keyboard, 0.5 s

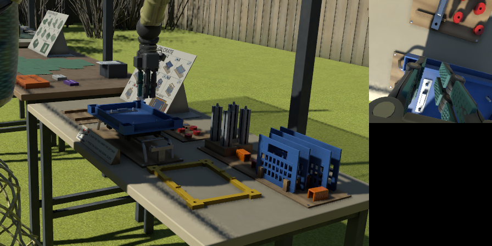R -118 401 1805, 0 100 0, 51 0 -86, 26. Base. Camera 562, 1 27 96, 100 -5 0

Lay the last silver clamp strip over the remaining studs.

> d80 f36 w56 e1
